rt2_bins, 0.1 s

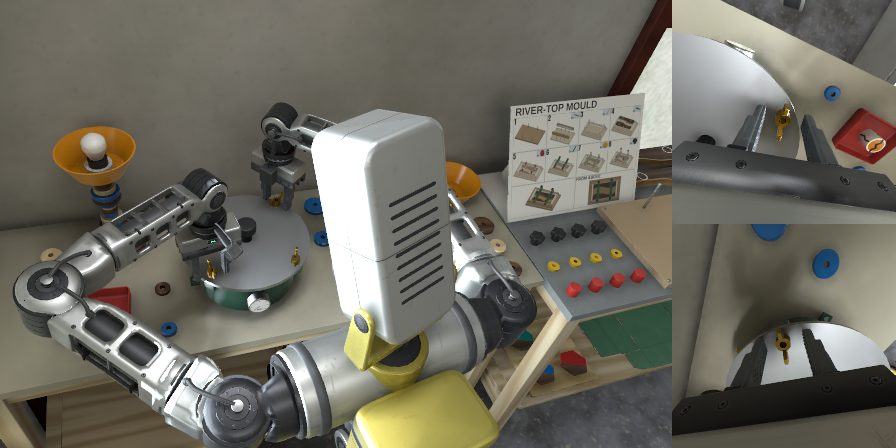R 563 -48 914, 0 0 -100, -86 -51 0, 46. L 420 147 913, 0 0 -100, -2 100 0, 46. Base. Camera -272 316 1769, 60 -38 -71, -44 -89 11

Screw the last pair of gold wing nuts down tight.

0 125 118 130 128 128 134 148 121 136 130 128 128 133 148 128 128 128
